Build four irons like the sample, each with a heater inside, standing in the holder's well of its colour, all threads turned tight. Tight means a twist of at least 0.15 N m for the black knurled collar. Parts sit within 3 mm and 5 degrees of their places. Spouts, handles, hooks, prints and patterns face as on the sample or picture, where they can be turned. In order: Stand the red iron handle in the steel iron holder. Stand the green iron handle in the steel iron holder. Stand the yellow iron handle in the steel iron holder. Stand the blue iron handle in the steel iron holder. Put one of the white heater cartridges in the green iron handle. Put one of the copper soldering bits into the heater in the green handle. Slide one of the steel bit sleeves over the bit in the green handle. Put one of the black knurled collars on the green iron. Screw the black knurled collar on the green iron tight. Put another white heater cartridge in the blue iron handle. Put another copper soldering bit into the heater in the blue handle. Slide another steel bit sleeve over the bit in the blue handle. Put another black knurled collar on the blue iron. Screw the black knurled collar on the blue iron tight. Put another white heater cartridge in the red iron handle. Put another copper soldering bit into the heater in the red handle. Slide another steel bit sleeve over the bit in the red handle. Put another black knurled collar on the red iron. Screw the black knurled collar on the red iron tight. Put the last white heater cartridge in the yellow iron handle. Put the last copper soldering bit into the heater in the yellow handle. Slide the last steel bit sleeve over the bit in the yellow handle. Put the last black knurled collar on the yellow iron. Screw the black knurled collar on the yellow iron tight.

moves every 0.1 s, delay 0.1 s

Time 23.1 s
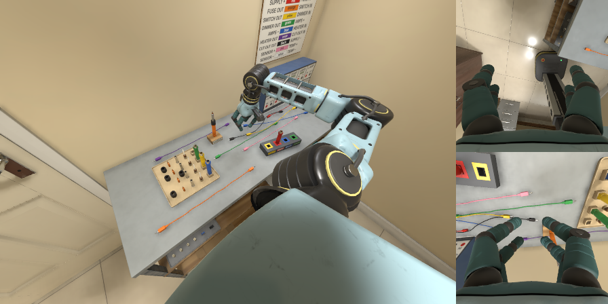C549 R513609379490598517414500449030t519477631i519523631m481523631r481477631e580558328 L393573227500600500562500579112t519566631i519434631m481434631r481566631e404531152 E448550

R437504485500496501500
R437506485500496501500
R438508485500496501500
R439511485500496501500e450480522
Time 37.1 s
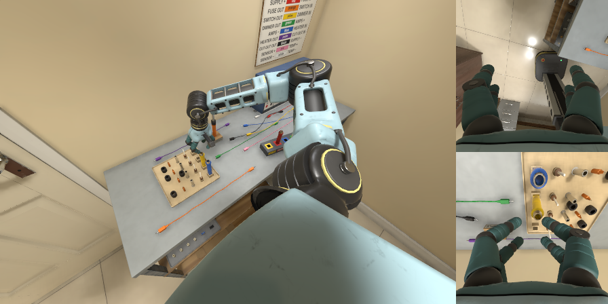C549 R472622356489598516420501440030t519477631i519523631m481523631r481477631e551547343 L394573227500600500562500579112t519566631i519434631m481434631r481566631e405531152 E448550

R497523498
R500517499
R501511500
hold
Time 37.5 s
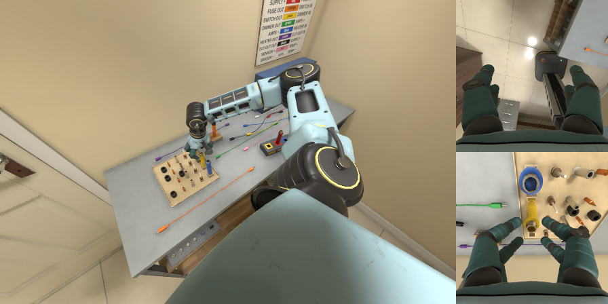C549 R471629356488598516420500440030t519477631i519523631m481523631r481477631e549549344 L394573227500600500562500579112t519566631i519434631m481434631r481566631e404531152 E448550

R501502499
hold
hold
hold
hold
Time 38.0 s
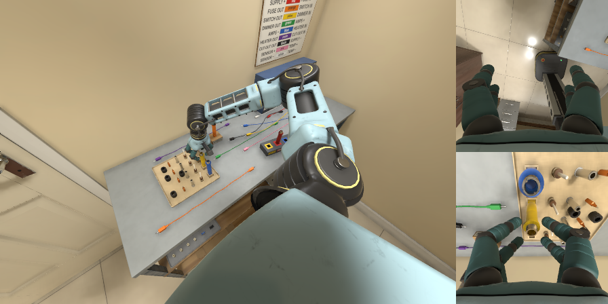C549 R471630356488598516420500440030t519477631i519523631m481523631r481477631e549549344 L394573227501600500562500579112t519566631i519434631m481434631r481566631e404531152 E448550

hold
R501500500
hold
hold
R501499500
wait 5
R500501499t500505500i500495500m500491500r500509500
R500502499
R500502499t500505500i500495500m500496500r500504500
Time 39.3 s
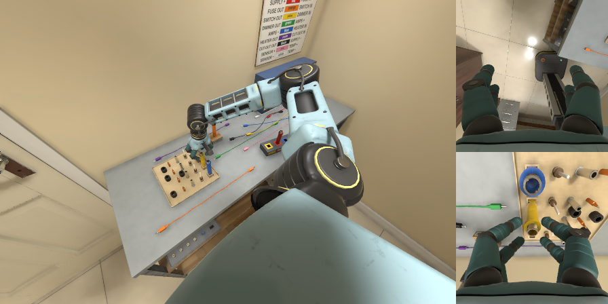C549 R471631356488598516420500440023t519480631i519520631m481517631r481483631e549549344 L394573227501600500562500579112t519566631i519434631m481434631r481566631e404531152 E448550

Rt500505500i500495500m500496500r500504500
Rt500505500i500495500
Rt500503499i500495499m500495499r500505499
R501496499t500508496i500487494m500488495r500512495
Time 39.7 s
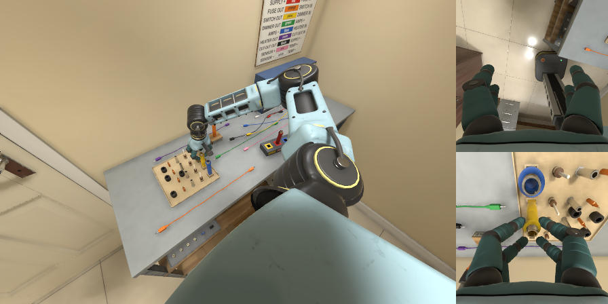C549 R470631356488598516420500440017t519484631i519517632m481513631r481487631e549549344 L394573227501600500562500579112t519566631i519434631m481434631r481566631e404531152 E448550

R500491499t500513494i500479490m500481491r500519491
R500482500t500513494i500478490m500483491r500517491
R501474500500499500500t500514494i500478490m500487493r500513493
R507468501500497500500
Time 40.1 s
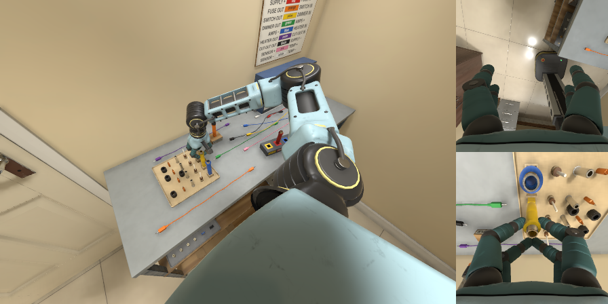C549 R470625356488598516421500439014t519485630i519515631m481506627r481494627e550548343 L394573227501600500562500579112t519566631i519434631m481434631r481566631e404531152 E448550

R514468503500493500500
R524472507500487500500
R534477510500482500500
R542483512500479500500
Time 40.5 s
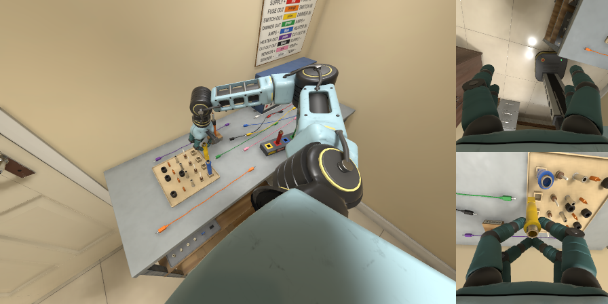C549 R478615359485598514430500429014t519485630i519515631m481506627r481494627e561549340 L394573227501600500562500579112t519566631i519434631m481434631r481566631e405531152 E448550

R545488513500478499500
R546492513500478499500
R546494513500478499500
R547497513500478499500e530517476
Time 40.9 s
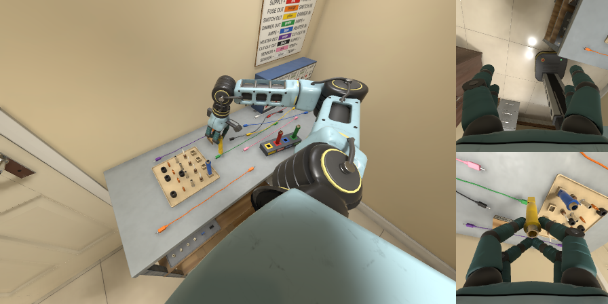C549 R494611363482598509452500412014t519485630i519515631m481506627r481494627e575554332 L394573227501600500562500579112t519566631i519434631m481434631r481566631e404531152 E448550

R547498513500478500500e527517476
R547499513500478500500e524517476
R548500513500478500500e519516478
R548501513500477499500
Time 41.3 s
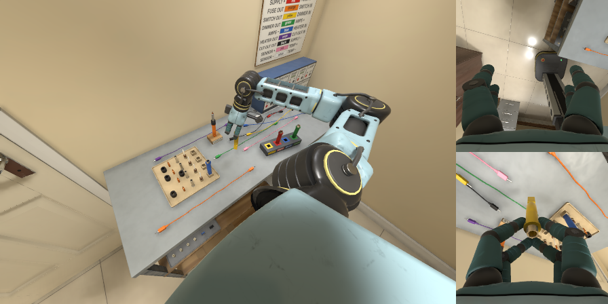C549 R511611368480598504478499402014t519485630i519515631m481506627r481494627e585561323 L393573227501600500562500579112t519566631i519434631m481434631r481566631e404531152 E448550

R548503512501477499500
R548503512501477499500
R548504512500478499500
R548505513500478499500
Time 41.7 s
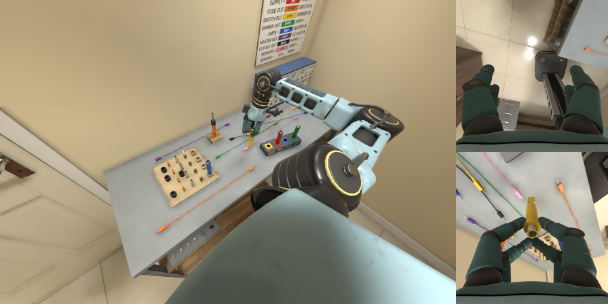C549 R528612373480598498507500400014t519485630i519515631m481506627r481494627e589564316 L393573227501600500562500579112t519566631i519434631m481434631r481566631e404531152 E448550

R547507513500478499500e505504492
R545508511501479499500
R540509510501482500500
R532510508501486499500
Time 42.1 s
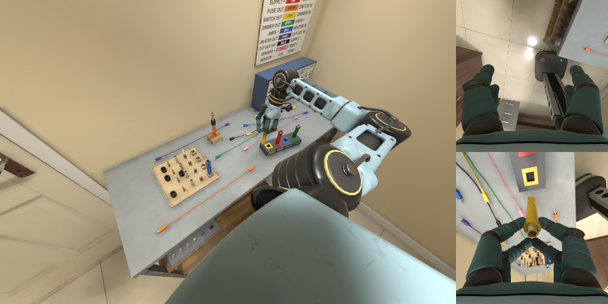C549 R544615377480598493532500405014t519485630i519515631m481506627r481494627e591565314 L393573227500600500562500579112t519566631i519434631m481434631r481566631e404531152 E448550

R523510506500490499500
R514509503500494499500
R506508501t500509497i500484493m500493497r500507497
R502505499t500505499i500490496m500499500r500501500
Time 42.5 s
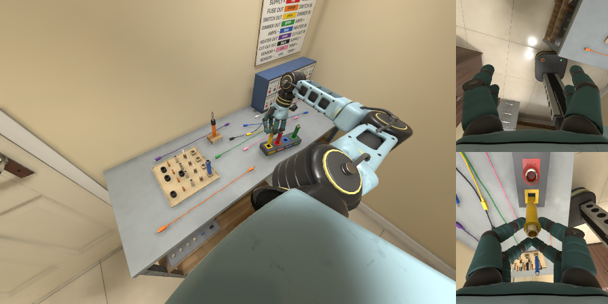C549 R551619379482598491541499409014t519485630i519515631m481506627r481494627e591564314 L393573227500600500562500579112t519566631i519434631m481434631r481566631e404531152 E448550

hold
hold
hold
hold
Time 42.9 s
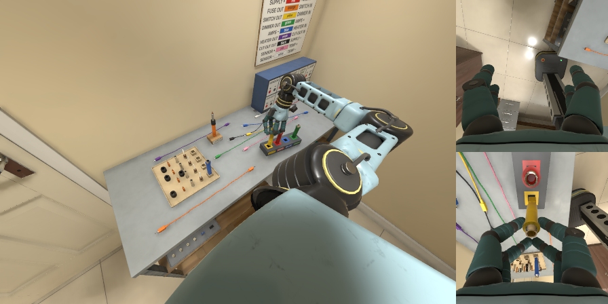C549 R551619379482598491541499409015t519484631i519515630m481507628r481493628e591564314 L393573227500600500562500579112t519566631i519434631m481434631r481566631e404531152 E448550

hold
hold
hold
R499498498
hold
R500499499
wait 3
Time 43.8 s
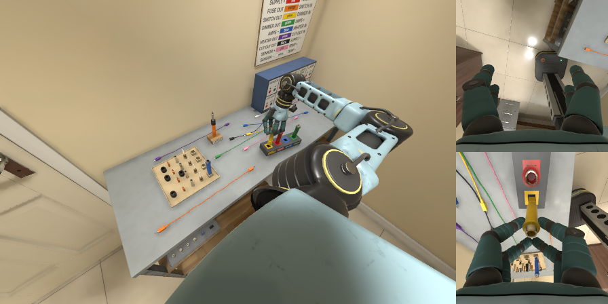C549 R551619379482598491541499409015t519484631i519515630m481507628r481493628e591564314 L393573227500600500562500579112t519566631i519434631m481434631r481566631e404531152 E448550

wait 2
R500502498501499500500
R500504498502498501500
R500506498
R500506498
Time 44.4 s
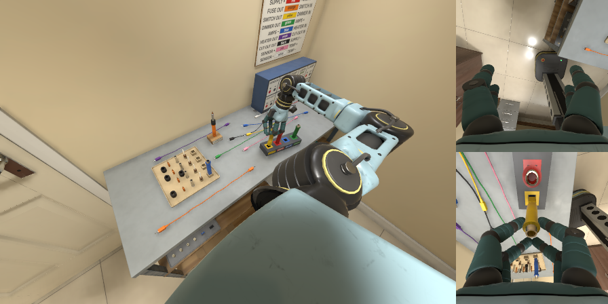C549 R551621379481598492543501410015t519484631i519515630m481507628r481493628e591564313 L393573227500600500562500579112t519566631i519434631m481434631r481566631e404531152 E448550

R500506498e499504500
R500505499
hold
R500501499
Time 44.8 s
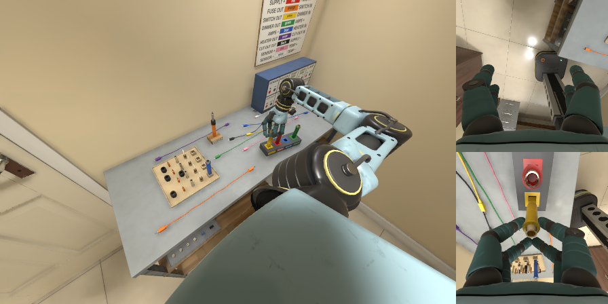C549 R550623379481598492543501410015t519484631i519515630m481507628r481493628e591566313 L393573227500600500562500579112t519566631i519434631m481434631r481566631e404531152 E448550

R500500499
R500501499
hold
hold
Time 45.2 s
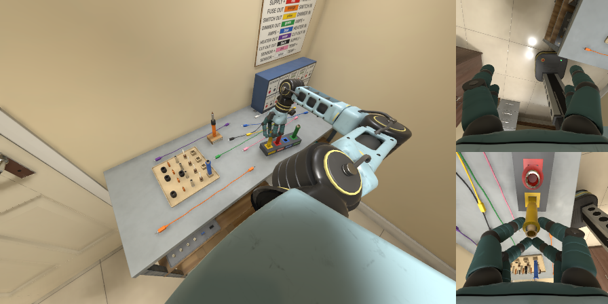C549 R550624379481598492543501410015t519484631i519515630m481507628r481493628e591566313 L393573227500600500562500579112t519566631i519434631m481434631r481566631e404531152 E448550

hold
R500502499
R500505498
R501508498
R501510499t500505498i500493497
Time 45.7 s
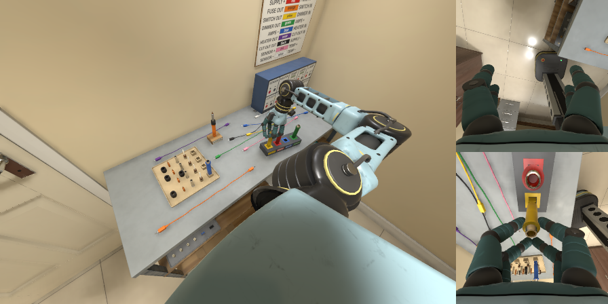C549 R550625379481598492543501410015t519484631i519515630m481507628r481493628e591566313 L393573227500600500562500579112t519566631i519434631m481434631r481566631e404531152 E448550

R501510499t500502500i500497500m500499500r500501500
R500509499t500499500i500501500m500501500r500499500
Rt500496500i500503500m500503500r500497500
Rt500495500i500505500m500505500r500495500
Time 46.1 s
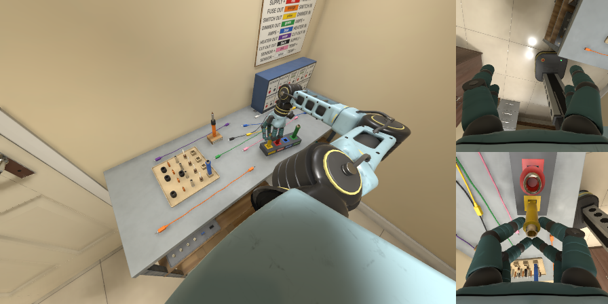C549 R550629379481598492543501410018t519483631i519517631m481508629r481492629e591565314 L393573227500600500562500579112t519566631i519434631m481434631r481566631e404531152 E448550

Rt500494500i500507500m500511502r500489502
Rt500497500i500504500m500511502r500489502
Rm500510502r500490502
hold
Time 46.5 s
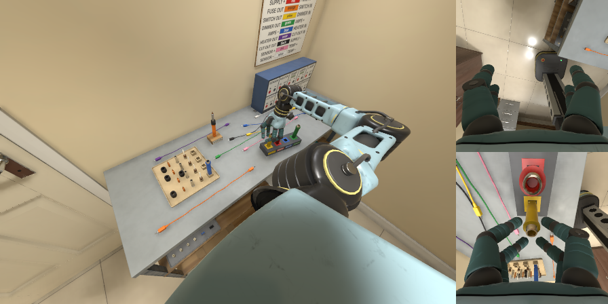C549 R550629379481598493543501410029t519477631i519523631m481517630r481483630e591565314 L393573227500600500562500579112t519566631i519434631m481434631r481566631e404531152 E448550

R500495499
R500490499m500503500r500497500
R500481498i500501500
R499474498e501501498
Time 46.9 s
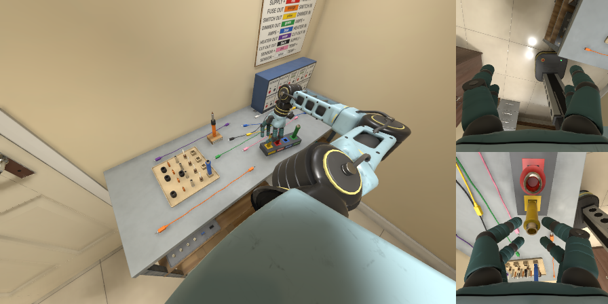C549 R550627379481598493543501410029t519477631i519523631m481522631r481478631e591565313 L393573227500600500562500579112t519566631i519434631m481434631r481566631e404531152 E448550

R492471494500499500500
R482471489499498501500
R468476482498497502500
R457482476498496502500e497499505
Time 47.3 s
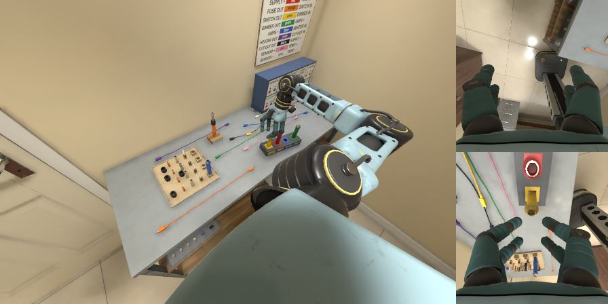C549 R546617377481598492544501410030t519477631i519523631m481523631r481477631e591565313 L393573227500600500562500579112t519566631i519434631m481434631r481566631e404531153 E448550

R449489471498496503500e496500506
R445493469498496503500e494499509
R444498468498495503500e492495513
R443501468498495503500e490493516
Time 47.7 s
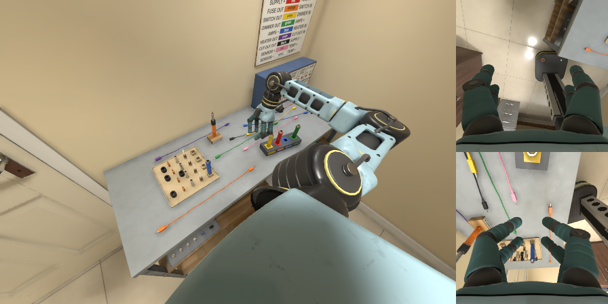C549 R528613367479597489548501412030t519477631i519523631m481523631r481477631e590564316 L393573227500600500562500579112t519566631i519434631m481434631r481566631e404531153 E448550

R443504467497495504500e486494519
R444505468497496504500
R444507468497496504500
R445508468498495504500
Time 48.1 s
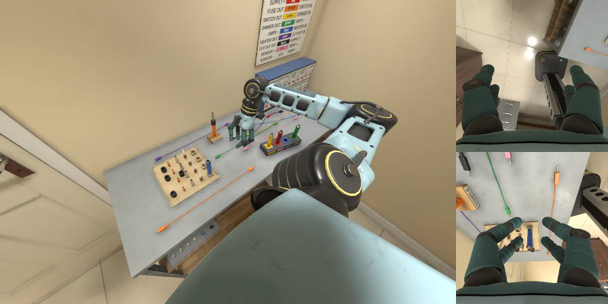C549 R507615356476596485553500415030t519477631i519523631m481523631r481477631e584561324 L393573227500600500562500579112t519566631i519434631m481434631r481566631e404531152 E448550

R447510469498495503500
R451511472498496503500
R457512475498497503500
R463513479498497503500
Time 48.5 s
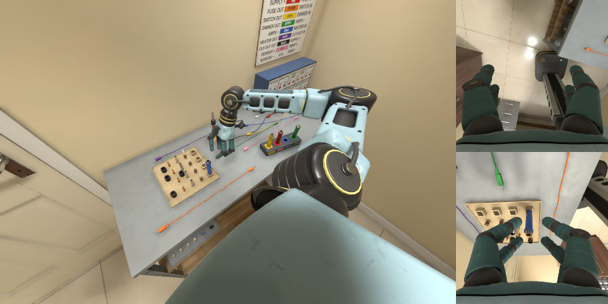C549 R489618345475595482558500419030t519477631i519523631m481523631r481477631e573554333 L394573227500600500562500579112t519566631i519434631m481434631r481566631e404531152 E448550

R472514483
R480515488499499502500
R489517493
R495519497
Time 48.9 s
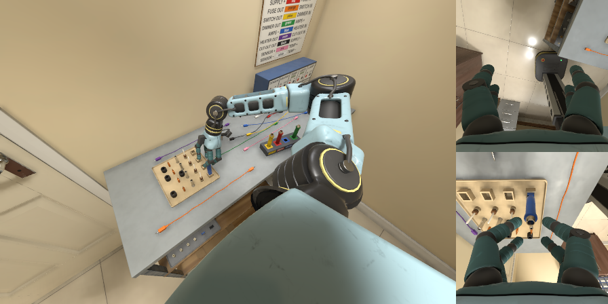C549 R479624340474594479560499420030t519477631i519523631m481523631r481477631e566552338 L394573227500600500562500579112t519566631i519434631m481434631r481566631e404531152 E448550

R500516498
R501511499
hold
R500502500
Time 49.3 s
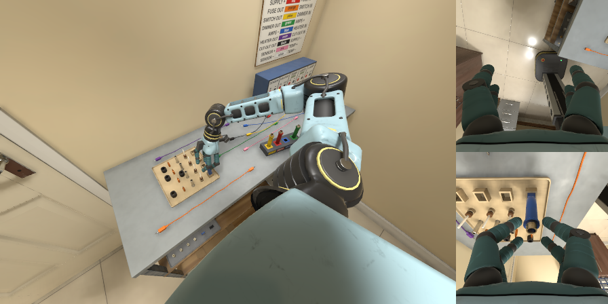C549 R478629339473594479560500420030t519477631i519523631m481523631r481477631e564552339 L394573227500600500562500579112t519566631i519434631m481434631r481566631e404531152 E448550

hold
hold
hold
R501499499
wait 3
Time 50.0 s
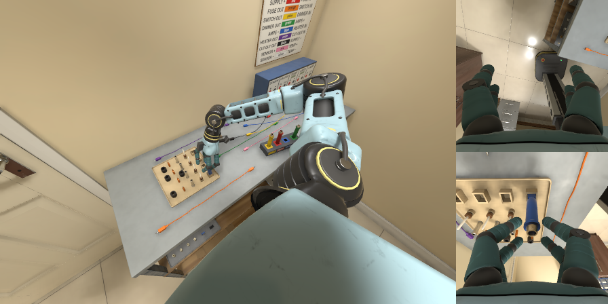C549 R478629339473594479560500420030t519477631i519523631m481523631r481477631e564552339 L394573227501600500562500579112t519566631i519434631m481434631r481566631e404531152 E448550

R501501500t500505500i500490500m500490500r500510500
R501502500
Rt500505500i500495500m500496500r500504500
R501501499t500505500i500496500m500496500r500504500
R501500499t500503499i500496499m500497499r500503499
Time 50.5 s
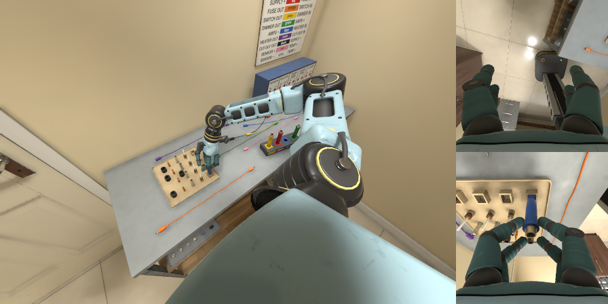C549 R478630340473594479560500420018t519482631i519516631m481516631r481484631e564552339 L394573227501600500562500579112t519566631i519434631m481434631r481566631e404531152 E448550

R501499499t500507497i500486495m500488496r500512496
R501496499t500512495i500478490m500481492r500519492
R500491499t500513494i500477489m500482491r500518491
R500482499t500515494i500477489m500486493r500514493
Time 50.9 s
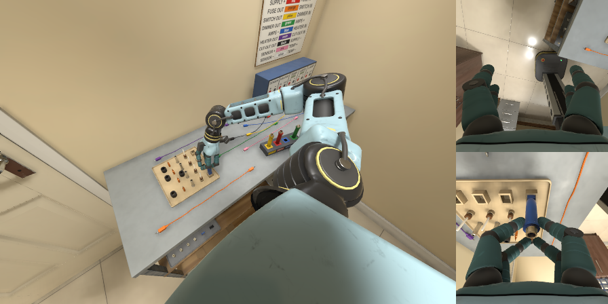C549 R478629339473594479560500420014t519484631i519514631m481506628r481494628e564552338 L394573227501600500562500579112t519566631i519434631m481434631r481566631e404531152 E448550

R502474500i500477489
R506469502t500510497i500483493m500493497r500506497
R513466505t500508497i500485494m500496498r500504498
R525466512500501500500t500510497i500483493m500493497r500507497
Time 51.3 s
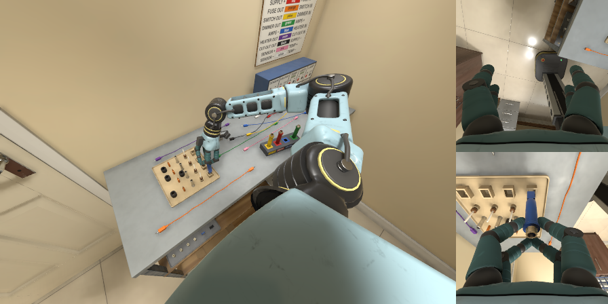C549 R479620340473594480560500420014t519484630i519514631m481506628r481494628e569552336 L394573227501600500562500579112t519566631i519434631m481434631r481566631e404531152 E448550

R536468518500502500500t500512496i500481492m500491496r500509496
R546471523499503500500t500513495i500479490m500489494r500511494
R552474526499504500500t500515494i500477489m500487493r500513493
R555477527500504499500
